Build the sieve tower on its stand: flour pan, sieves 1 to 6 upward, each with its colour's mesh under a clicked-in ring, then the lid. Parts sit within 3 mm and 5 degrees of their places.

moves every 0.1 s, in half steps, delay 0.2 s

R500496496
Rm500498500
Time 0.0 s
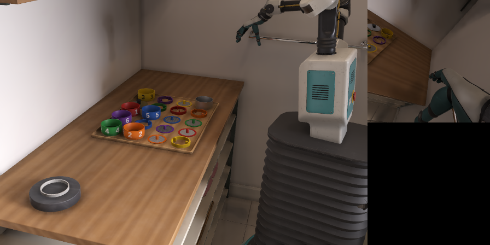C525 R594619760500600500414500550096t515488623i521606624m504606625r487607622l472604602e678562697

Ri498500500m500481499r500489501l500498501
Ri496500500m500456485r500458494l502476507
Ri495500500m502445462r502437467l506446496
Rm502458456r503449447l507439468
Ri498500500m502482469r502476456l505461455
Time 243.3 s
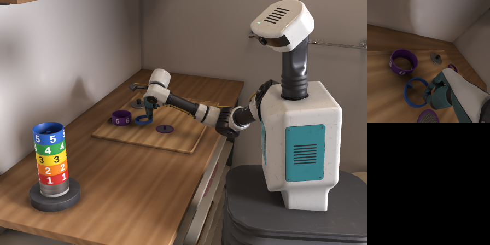C525 R475671638500600500470500595000t515540624i517554625m507544572r490540563l479539557e553655592

R470428452502496500500m500500497r500500497l500500498
R457428436502496498500
R450432427502496498500m500500497r500501497l500501498
R449434425502494500500
R451436425502494500500m500500497l500501498
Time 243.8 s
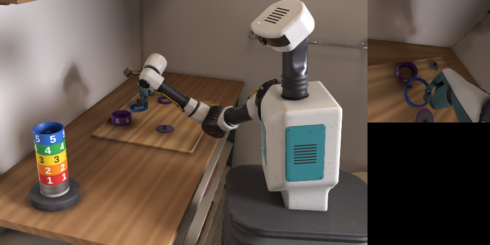C525 R467653627500600501467499595000t515540624i516554625m507544567r491540559l479540554e533654581

R453436426502496500500
R453438426502496500500m500501498r499501499l500501499
R451438425502494500500
R449440425502494500500
R449440425504496500500m500500499r500502499
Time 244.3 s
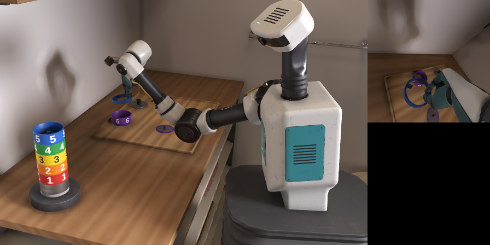C525 R455639610500600503464497593000t515539624i516554625m507545564r490541557l479541551e515648564

R451442425504496500500
R449444423502494502500
R447448421502494502500
R446458417502496500500
R446472417502496500500
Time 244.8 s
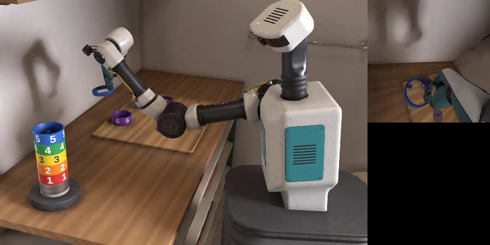C525 R438622588500600505458495591000t515539624i516554625m507545563r490543556l478541551e499631542

R454484432
R470494452500498502500
R483500472500498502500
R494504487
hold
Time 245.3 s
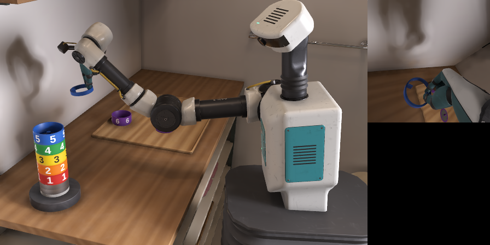C525 R426618571499600507456494590000t515539624i516554625m507545563r490543556l478541551e496623531

R502498496
R502496496
hold
B500500501
B498499509
B495497523
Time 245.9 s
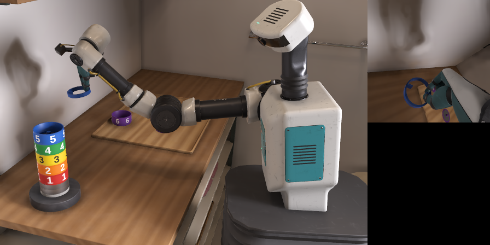C525 R425619570499600507456494589000t515539624i516554625m507545563r490543556l478541551e496623530

B491496540
B488494552
B486493562
B485492566
B485493566
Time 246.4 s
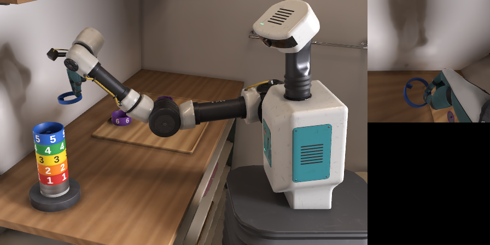C525 R419619550498600506444494583000t515539624i516554625m507545563r490543556l478541551e495623518

B487493561
B489494552
B492496538
B495498523
hold
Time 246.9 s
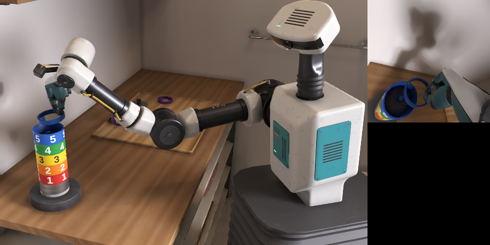C525 R416619514497600506427494568000t515539624i516554625m507545563r490543556l478541551e496623501

hold
hold
hold
hold
hold
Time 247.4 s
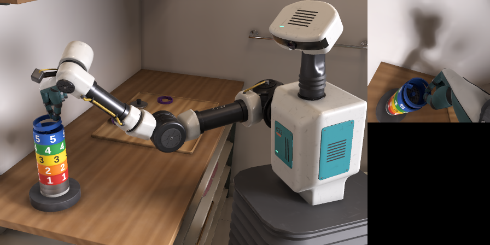C525 R415619510497600506425494566000t515539624i516554625m507545563r490543556l478541551e496623500

hold
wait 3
R504500500500500504500
R506504501497500508500
R506508501497500510500
R506508501497498508500
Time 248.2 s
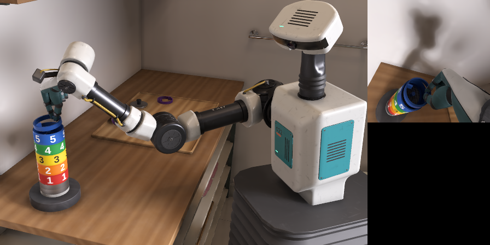C525 R416619510494600505426492566000t515539624i516554625m507545563r490543556l478541551e497625500

R504512500497498506500
R502514500
R502516498
R502516498
R502518498
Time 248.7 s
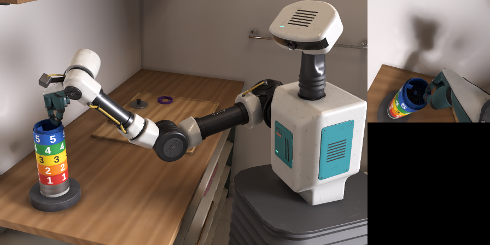C525 R416624510490599503425490566000t515539624i516554625m507545563r490543556l478541551e498631501

R504518498
R504514498t502508498
R502506498
R502502498
R502502498
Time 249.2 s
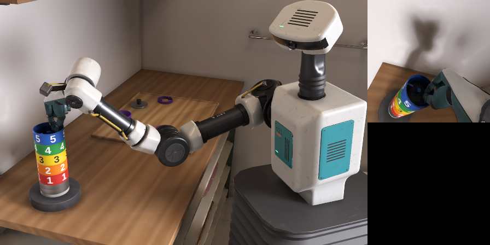C525 R416629510490599503425490566000t515539624i516554625m507545563r490543556l478541551e499635501

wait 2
Rt501504499i501495499
R502498498t500499500i500499500
Rt500498500i500502500
R502498498t500496500i499504500
R501496494t500496500
R499492492i499503500
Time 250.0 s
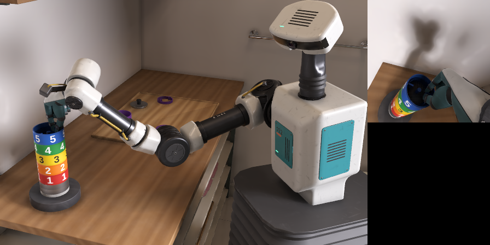C525 R416629510490599503425490566000t515537624i516556626m507545563r490543556l478541551e499635501

R499480492i500503500m500499505r500498504l500500503
R497472492500500498500t500496500i499506500m500499504r500499503l500499503
R488472482497494490500t500486500i499515500m500499507r500498507l501498506
R483478474496480481500m500500504l500498504
R488486480498448484500m499501504r500500504l500500503
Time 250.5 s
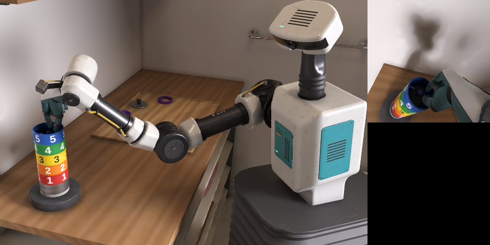C525 R414625507493600502424494564009t515530624i515564626m507544567r490541560l478540555e497628500

R499494494499418494500m499500502r500500502l500500502
R504496500498404500500m500500502r500500502
R504494500500400502500m500500502
R502494498500398502500m500500502l501500501
R502498498500400500500r500500501
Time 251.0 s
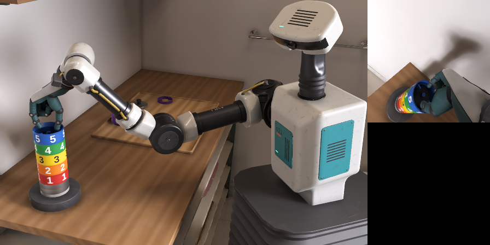C525 R412624505501600500400501498023t515520624i515573626m506544572r490541565l478539559e495628509

R504496498498398500500m500500501l500500501
R504496500498404500500m500500501
R504494500498430502500
R504494498498460502500
R504496498498482500500
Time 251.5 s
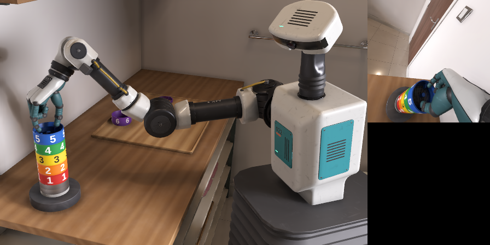C525 R412624505500600500435500424024t515520624i515574626m506544574r490541566l478539560e491619521

hold
hold
hold
hold
R504502498502502502500
R502508500
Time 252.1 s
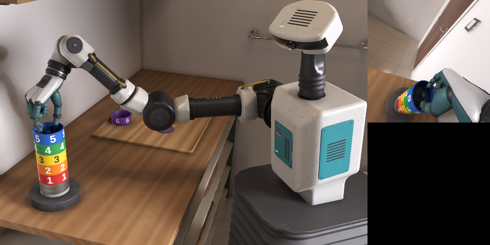C525 R412624505500600500442500419024t515520624i515574626m506544574r490541566l478539560e490617522

R502516498502500500500
R504520500502500498500
R502528500504500497500
R500536500505500495500
R500542498
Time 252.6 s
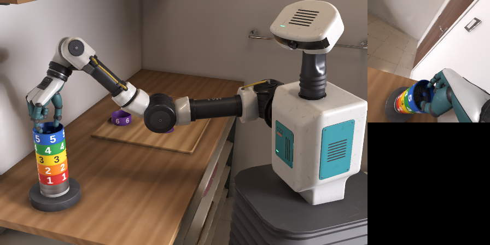C525 R412625505498600501441500419023t514521624i515574625m506544574r490541566l478539560e491619522

R500546500505500493500
Rt501500501
Ri501500501
Rt502500501
hold
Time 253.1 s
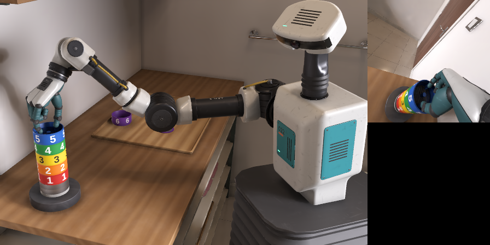C525 R412625505499600502441501419023t514520625i515573625m506544574r490541566l478539560e491618522

hold
R502534500503500494500t502500500
R502522500500500496500t502498500i501502501
R502510500498500498500
R502500500i501503501
R504490498
R506482499t500498500
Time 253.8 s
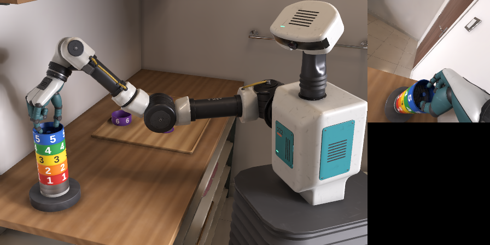C525 R412625505499600500441500419024t516520624i516573626m506544574r490541566l478539560e490619522

R506474497t499500500i499501500
R506472499500508500500t499495500i499505499
R504482498500544500500t499483500i499516499
R504490502500580502500t500473499i500526498
R511486529500576502500t500477499
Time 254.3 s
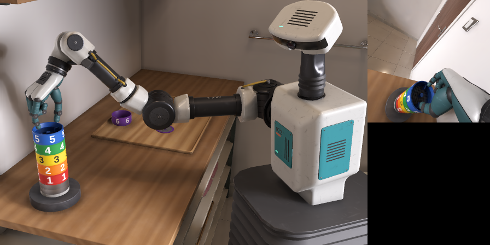C525 R412620505500600501430500428035t515513625i515582626m506544574r490541566l478539560e491618521

R518474565500554500500t500487499i500512499
R525486594500542500500
R528510604500538500500
R527524606500538500500
R526528604500536498500
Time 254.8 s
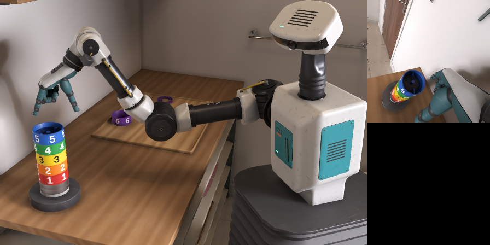C525 R416618521499600500405499470069t515490624i515604624m506544574r490541566l478539560e492626523

R526530602502536498500
R528530602502538500500
R528532602500538500500
R526532604500538500500
R526532604500538500500
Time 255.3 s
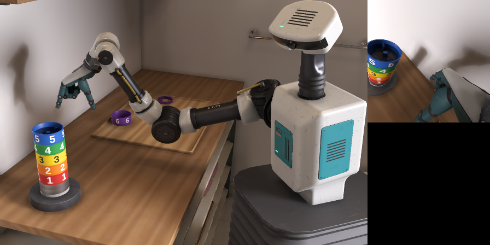C525 R423628552499600500400499509069t515490624i515604624m506544574r490541566l478539560e499640548

R526532600500536500500
R526534600500536500500
R526534602500538500500
R526534602502538500500
R526534600502538500500
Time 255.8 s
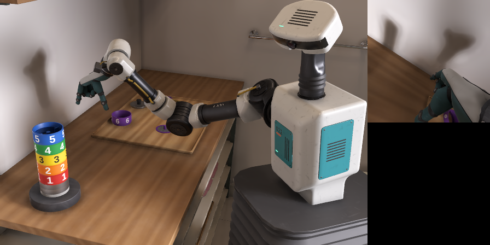C525 R430638580500600500410500543069t515490624i515604624m506544574r490541566l478539560e512644572

R526534600500536500500
R526532602500536500500
R528534602500538500500
R528536600500538500500
R526536600502538500500
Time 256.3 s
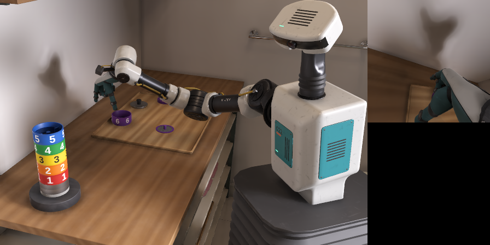C525 R437648608500600500430500571069t515490624i515604624m506544574r490541566l478539560e527637591

R526536600502538502500
R526538598500538502500
R526538598500536500500
R521536575502530500500
R515530546502522500500
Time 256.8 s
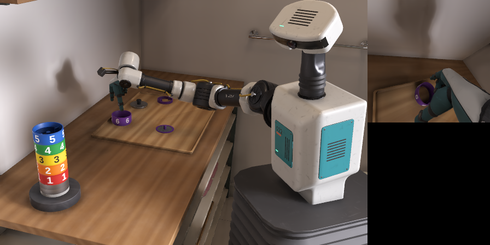C525 R443659636500600500459500591069t515490624i515604624m506544574r490541566l478539560e531634595

R509522521
R507518505
R506510499
R504504498
hold
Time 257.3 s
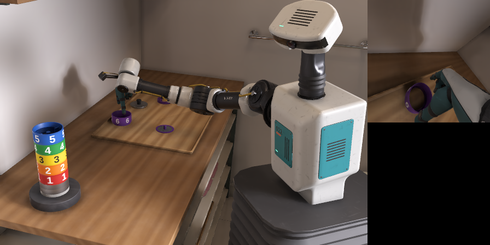C525 R445666643500600501468499595069t515490624i515604624m506544574r490541566l478539560e530636594

R502498496
hold
R504496498500502500500
hold
hold
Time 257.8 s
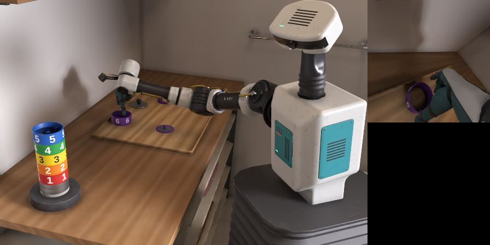C525 R445667643500600501468499595069t515490624i515604624m506544574r490541566l478539560e529637593

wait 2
R506496497
R507496495
hold
R504496498
hold
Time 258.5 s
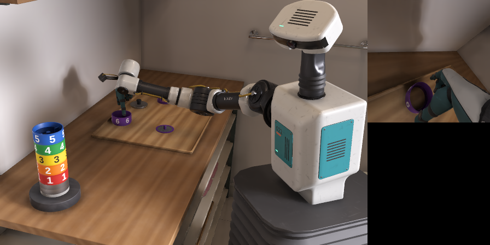C525 R445667642500600501469499595069t515490624i515604624m506544574r490541566l478539560e530637593

hold
R504512498
R504528498498500500500
R504534498
R502530498t500506501i500495501
R504522498
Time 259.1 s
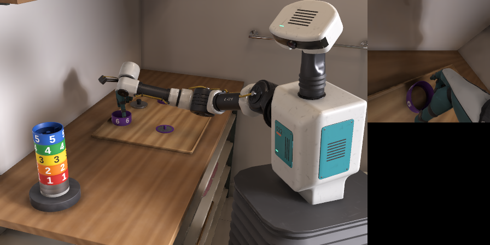C525 R445671642500600500469500595069t515490624i515604624m506544574r490541566l478539560e530639592

R504512498t500506500i500494500
Rt500504500i500495500
R504498498t500504500i500495500
Rt500504500i500494500
Rt500504500i500495500
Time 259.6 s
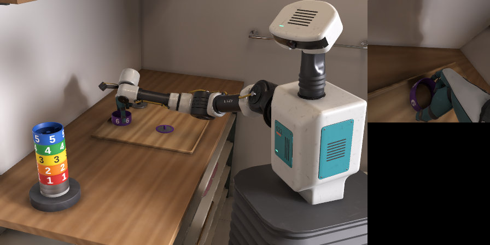C525 R445676642500600500469500595057t515498625i515595625m506544574r490541566l478539560e530641592

Rt500505501i500495501
Rt500514501i501487501m500500497r500500497l501500498
Rt500523501i501477501
R504494498t500525500i501476500m500500497r500500497l501500497
R504486498t501525499i501475499m500500497r500500497l501500497
R504474498m500500497r500500497
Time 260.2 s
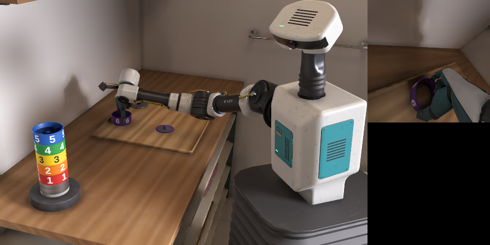C525 R445676642500600500469500595053t515500625i515592626m506544571r490540563l479539558e530641592

R504456497m500500497r500500497l500500498
R504442497m500500497r500500497l500500498
R506438499
R506446499i501477499m500500497r500501497l500501498
R504466498
